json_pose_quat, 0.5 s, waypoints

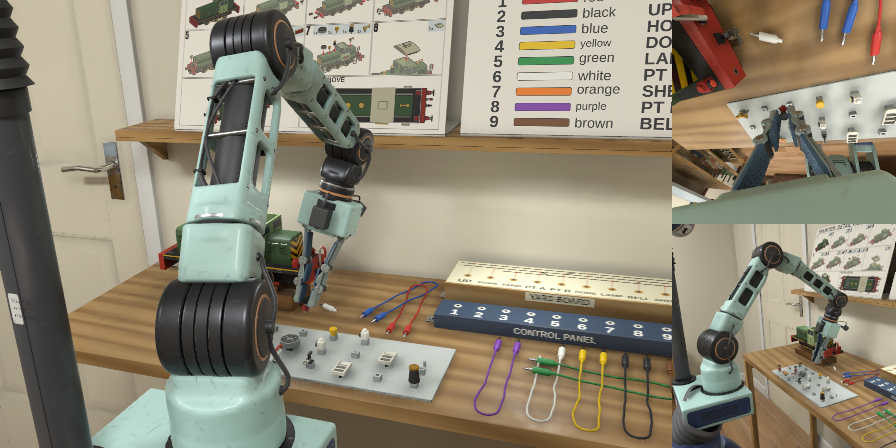R 485 108 881, -25 24 -94, -4 -97 -23, 15. Base. Camera -542 -390 1376, 88 37 -31, 37 -93 -5
{"arm": {"position": [0.485, 0.108, 0.881], "rotation": [0.119, -0.984, 0.007, 0.130], "gripper": 0.015}, "base": [0.000, 0.000, 0.000]}

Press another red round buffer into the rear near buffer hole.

{"arm": {"position": [0.516, 0.100, 0.881], "rotation": [0.262, -0.943, -0.203, -0.019], "gripper": 0.000}}
